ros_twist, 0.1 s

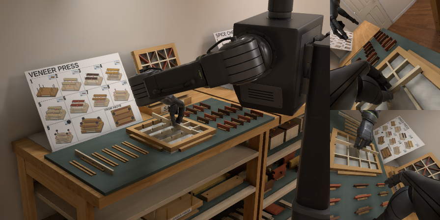R 379 -413 163, 0 0 -100, 87 50 0, 81, tips 13 -11 103, 20 89 104, 5 90 105, -9 33 56, -18 32 50. L 452 -153 68, 0 3 -100, 28 96 3, 2, tips 12 -31 105, 18 -46 105, 4 -46 104, -8 -34 56, -18 -33 50. Base. Camera -320 1216 705, 48 -80 -35, -86 -51 0

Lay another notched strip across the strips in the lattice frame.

right_twist: {linear: {x: 0.000, y: 0.000, z: 0.000}, angular: {x: 0.00, y: 0.00, z: 0.00}}
right_gripper: {position: 0.081}
right_thumb: {thumb_x: 0.000, thumb_y: 0.000, thumb_z: 0.000}
right_index: {index_x: 0.000, index_y: 0.000, index_z: 0.000}
right_middle: {middle_x: 0.000, middle_y: 0.000, middle_z: 0.000}
right_ring: {ring_x: 0.000, ring_y: 0.000, ring_z: 0.000}
right_little: {little_x: 0.000, little_y: 0.000, little_z: 0.000}
left_twist: {linear: {x: 0.003, y: -0.007, z: -0.020}, angular: {x: 0.15, y: 0.09, z: 0.18}}
left_gripper: {position: 0.000}
left_thumb: {thumb_x: 0.000, thumb_y: 0.000, thumb_z: 0.000}
left_index: {index_x: 0.000, index_y: 0.000, index_z: 0.000}
left_middle: {middle_x: 0.000, middle_y: 0.000, middle_z: 0.000}
left_ring: {ring_x: 0.000, ring_y: 0.000, ring_z: 0.000}
left_little: {little_x: 0.000, little_y: 0.000, little_z: 0.000}
cmd_vel: {linear: {x: 0.000, y: 0.000}, angular: {z: 0.00}}
